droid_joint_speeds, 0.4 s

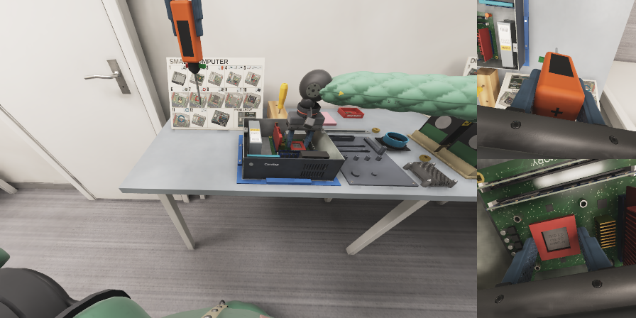R joints 104 45 -98 118 -81 87 -115, 662 -136 33, 0 0 -100, -12 99 0, 53. L joints 145 47 -110 112 131 -97 61, 581 194 373, 0 -1 -100, 1 100 -1, 42. Torso joints 448. Base. Camera 144 13 394, 74 11 -67, 15 -99 0

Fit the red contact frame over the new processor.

[-0.01, 0.00, 0.00, 0.00, -0.01, -0.01, 0.00, 0.54, 0.00, 0.00, 0.00, 0.00, 0.00, 0.00, 0.00, 0.71, 0.000, 0.000, 0.000, 0.000]
